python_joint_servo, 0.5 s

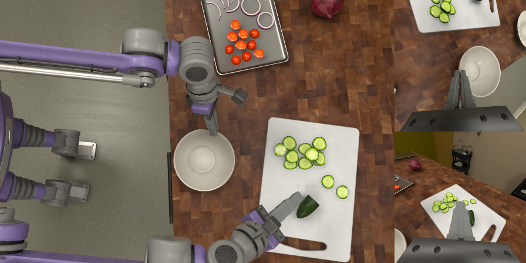R joints -3 53 81 54 43 111, 818 -5 147, 65 59 -49, 68 -73 2, 0. L joints 5 30 95 27 72 162, 620 133 84, 23 -40 -89, -16 -92 37, 3. Torso joints 289. Camera 599 -17 1032, -2 15 -99, 99 13 0
right.servo_j([-0.046, 0.923, 1.421, 0.948, 0.751, 1.937])
right.gripper.move(0.000)
left.servo_j([0.086, 0.518, 1.649, 0.464, 1.253, 2.835])
left.gripper.move(0.003)
torso.move(0.289)

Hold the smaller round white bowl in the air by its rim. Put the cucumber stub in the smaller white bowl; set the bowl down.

right.servo_j([-0.021, 1.007, 1.584, 1.090, 0.698, 1.853])
right.gripper.move(0.063)
left.servo_j([0.097, 0.513, 1.682, 0.468, 1.257, 2.825])
left.gripper.move(0.028)
